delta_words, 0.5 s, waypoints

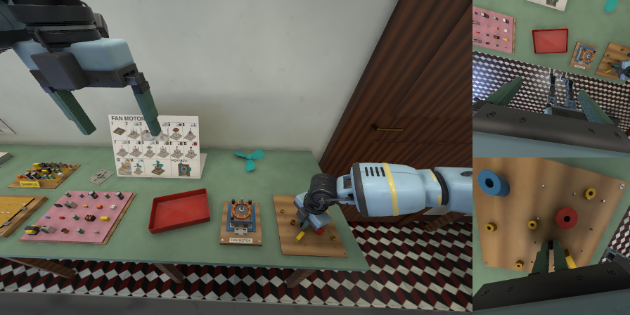R 249 574 269, 1 100 -1, 39 -1 -92, 10. L -201 144 238, 0 100 0, 100 0 -3, 110. Base. Head 2 42. Camera 607, 0 67 74, 100 0 0

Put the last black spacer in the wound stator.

R left 25 up 59 ccw 4 close 3 L right 0 B500500500
